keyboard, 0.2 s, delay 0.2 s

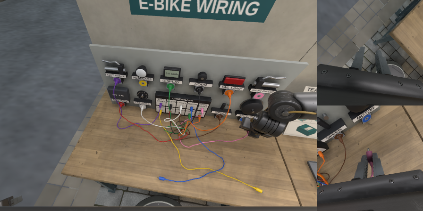R 431 610 338, 26 89 39, 88 -5 -47, 14. L -551 651 52, -17 90 40, 92 0 39, 28. Base. Head 0 52. Camera 1595, 0 78 62, 100 0 0

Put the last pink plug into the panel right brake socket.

R> d20 r26 w33 i3 q7 l1 x13
